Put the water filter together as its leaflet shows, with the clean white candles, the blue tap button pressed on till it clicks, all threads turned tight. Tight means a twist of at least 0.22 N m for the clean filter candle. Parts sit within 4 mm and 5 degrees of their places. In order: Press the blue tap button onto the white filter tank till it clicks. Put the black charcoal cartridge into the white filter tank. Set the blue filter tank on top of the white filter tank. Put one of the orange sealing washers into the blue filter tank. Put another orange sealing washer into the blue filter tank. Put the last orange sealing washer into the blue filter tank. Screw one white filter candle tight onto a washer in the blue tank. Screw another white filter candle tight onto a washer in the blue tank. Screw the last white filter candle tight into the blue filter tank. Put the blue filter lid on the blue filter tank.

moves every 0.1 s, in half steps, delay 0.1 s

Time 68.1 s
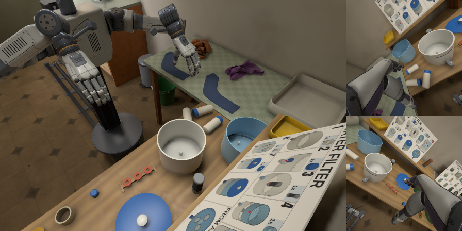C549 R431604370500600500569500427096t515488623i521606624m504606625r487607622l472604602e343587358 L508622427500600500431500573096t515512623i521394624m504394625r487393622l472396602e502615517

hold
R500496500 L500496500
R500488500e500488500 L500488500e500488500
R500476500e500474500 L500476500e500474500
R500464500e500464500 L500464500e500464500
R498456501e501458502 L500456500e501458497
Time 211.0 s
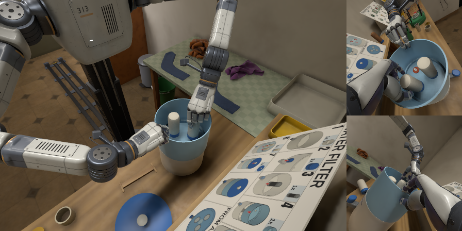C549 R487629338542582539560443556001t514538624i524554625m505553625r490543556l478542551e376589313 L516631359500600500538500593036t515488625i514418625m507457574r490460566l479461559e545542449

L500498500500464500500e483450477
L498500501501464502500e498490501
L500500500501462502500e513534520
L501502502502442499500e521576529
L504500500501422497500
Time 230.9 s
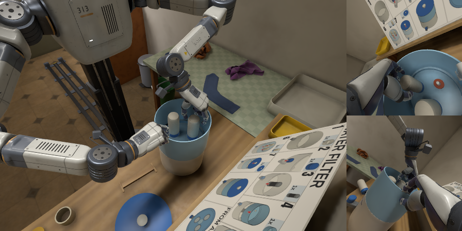C549 R487629338541582539560443556000t515538623i524553625m506553625r490543556l478542551e376589313 L517632359500600499403500523036t515488624i515418625m506457574r490460566l479461559e539565429

L498502501503402501500e457474423
L499498498504424500500e461462437
L499498498503450501500e472468459
L498498501500474500500
L499500503500488500500
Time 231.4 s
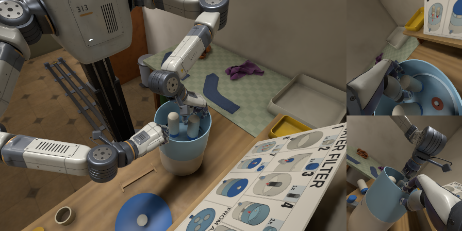C549 R487629338542582539560443556000t515538623i524553625m506553625r490543556l478542551e376588313 L517632359500600499411500455036t515488624i515418625m506457574r490460566l479461559e531558416

hold
hold
hold
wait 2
L498500501
hold
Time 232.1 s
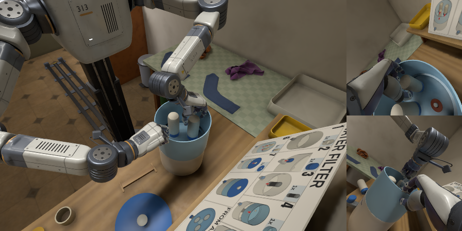C549 R487629338542582539560443556000t515538623i524553625m506553625r490543556l478542551e376588313 L516632360500600500412500453036t515488624i515418625m506457574r490460566l479461559e531559416

hold
L501502502t500498500i500502500
L501504502t500495500i500505500
Li500505500
L500502500t500496500i500505500
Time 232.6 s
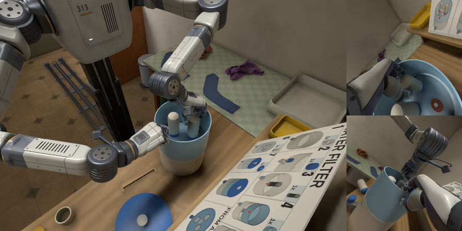C549 R487629338542582539560443556000t515537623i524553625m506553625r490543556l478542551e376588313 L516632360500600500412500453030t515484624i515422626m506457574r490460566l479461559e531559416

L500502500t500496500i500505500
L500502500i500505500
L500502500t500501500i500502500
L500504500t500492499i501509499m500500499r500500499
L500502500500508500500t501482497i502518496m500500497r500500497l500500497
L500502500501522502500t502475494i503524493
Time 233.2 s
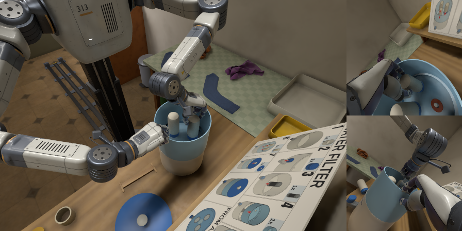C549 R487629338542582539560443556000t515537623i524553625m506553625r490543556l478542551e376588313 L516633360500600500412500453026t515482624i515426626m507457573r490460565l479461559e531559417

L500502500500542500500t501476494m500500497r500500497
L500500500500562500500t501474494i503525493m500500497r500500497l501499498
L501500497500584500500t501475494m500500497l501499498e528466541
L501502497500600500500m500500497r500500497l500499498
L500502500500606500500e537464567
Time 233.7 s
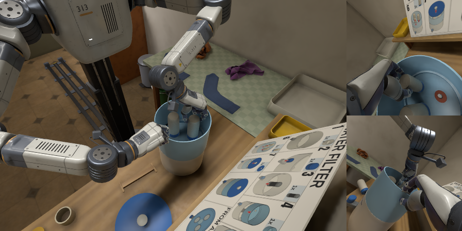C549 R487629338542582539560443556000t515537623i524553625m506553625r490543556l478542551e376589313 L516633360500600500400500508024t516481624i514427625m507457568r491460561l479460555e537553426

L500502500500608500500m500500497r499500497l500500498
L499502498500608500500e533474579
L497500499498606501500m500500497r500499498l500499498
L497502499499606503500e517470565
L497502499501602502500
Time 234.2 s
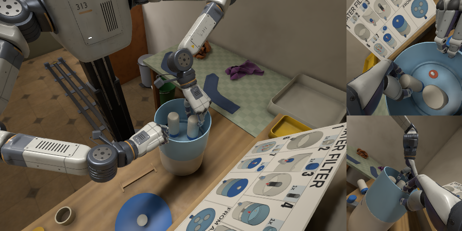C549 R487629338542582539560443556000t515537623i524553625m506553625r490543556l478542551e376588313 L516633360500600501454500589024t515481624i514427625m507457564r490459557l478459552e545545445

L497500499498572501500t501475494m500498499r499499499l500500499
L499500498498538501500
L499500498499526503500e490468488
L499502498501522502500r500498499
L499502498500522500500
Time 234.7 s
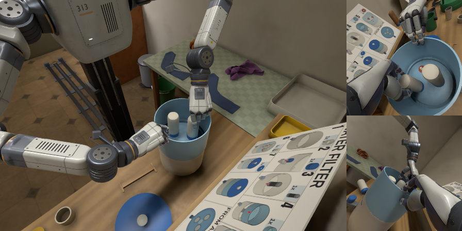C549 R487629338542582539560443556000t515537623i524553625m506553625r490543556l478542551e376588313 L516633360500600500505500600025t514481624i514427625m507455563r490458556l478458551e543535445

L499502498500522500500
L498502501501522502500e473456465
L499502498500522500500e481472474
L502502496499522498500
L501502497500528500500
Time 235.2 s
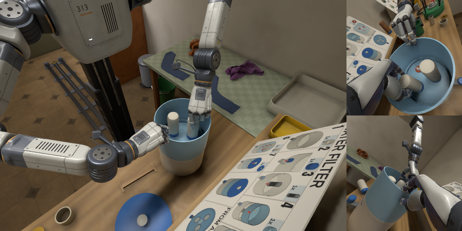C549 R487629338542582539560443556000t515537623i524553625m506553625r490543556l478542551e376588313 L516633359501600500526500597025t514481624i514427625m507455563r490457556l478458551e540530440

L500502500501538502500
L501502502500548500500e531616549
L498502501500550500500e517604532
L498502501500556500500e505594511
L501502502500576500500e494586483
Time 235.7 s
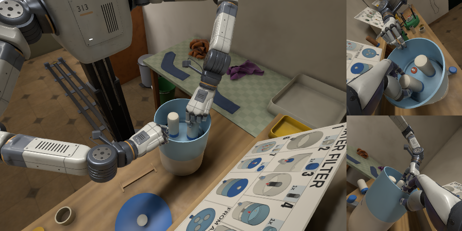C549 R487629338541582539560443556000t515537624i524553625m506552625r490543556l478542551e376588313 L516633359500600500561500579025t514481624i514428625m507455563r490457556l478458551e547557451

L499502503501598502500
L499502503501606502500
L498502501500608500500e466516408
L498502501502610499500
L499502503502610499500e452496400
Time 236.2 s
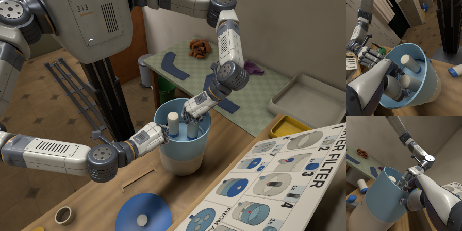C549 R487629338541582539560443557000t515537623i524553625m506552625r490543556l478542551e376588313 L516633360500600499600500499025t515482624i514428625m507455563r490457556l478458551e540567432

L499502503502610499500
L501502502503604498500e448486421
L501502502503588498500
L501502502502570499500
L502500503502554499500
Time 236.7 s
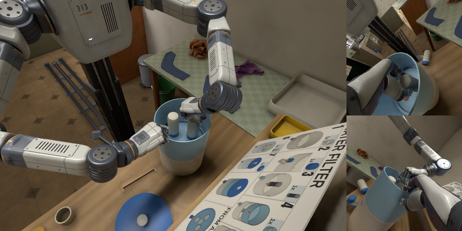C549 R487629338542582539560443556000t515537623i524553625m506552625r490543556l478542551e376588313 L515633360499600499561500421025t518482625i514428625m507455563r490457556l478458551e529564414

L504500502502540496500t495474493
L504502502502522496500
hold
L504500502502504499500t491475493
hold
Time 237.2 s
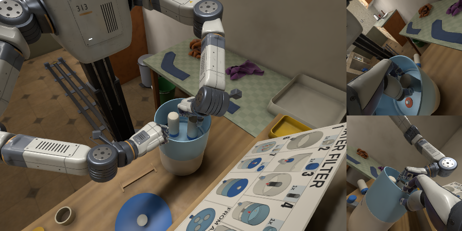C549 R487629338542582539560443556000t515537623i524553625m506553625r490543556l478542551e376588313 L515633360500600500540500409025t521481624i514428625m507455563r490457556l478458551e527564412

hold
Lt495482497i504518496
Lt498495499i501505499
Lt500501500i500499500
Rt501516495i497490496 L504498502t500503500i500496500
L501484502t499504500i500494500m500500501e503482501
L500464500t496507500i500491500m500501505r500501502l500501501
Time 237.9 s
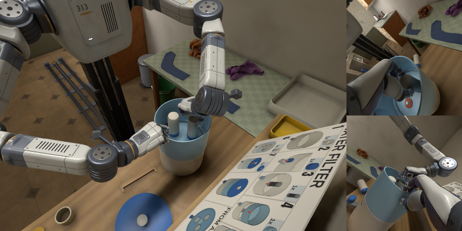C549 R487629338542582539560443556000t514537624i523553625m506553625r490543556l478542551e376588313 L516633360500600500540500408030t522485625i514425625m507455563r490457556l478458551e527562412

L502450499t495506500i501494500m500501506r500502506l501502505
L502444499t495502500m500500506r500502504l501501504
L500452500m500500506r500502506l500501503
L499464498m500501505r500501505l501502503
L501476497r500501505
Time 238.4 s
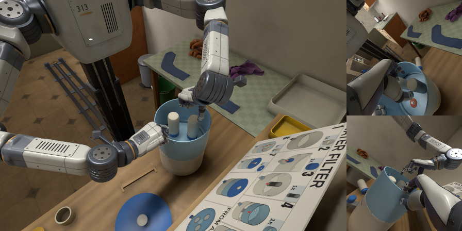C549 R487629338542582539560443557000t514538624i523553625m506553625r490543556l478542551e376588313 L516620360500600500539500408038t516489625i515418625m507456572r490460562l478460555e529556413

L500486500r500500502l501501502
L500494500r500500501
Ll500499501
Lm500500501
Ll500499501
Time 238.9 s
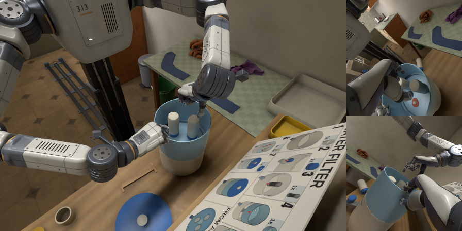C549 R487629338542582539560443557000t514538624i523553625m506553625r490543556l478542551e376588313 L516617360500600500539500408037t515489625i515418625m507457574r490460566l479461559e529555413

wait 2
Rt504526489i497485494m499485491l500500501
Rt505533483i496481491m499482488e499522510
Rt505533483e498536515
Rl501500500e499538517 Le500494500
Rt504526488i497485493m499485491e500534519 L498500501500498500500t500501500i500498500
Rt501510497i499494498m500494497l500500499e502526515 L497500514500482500500
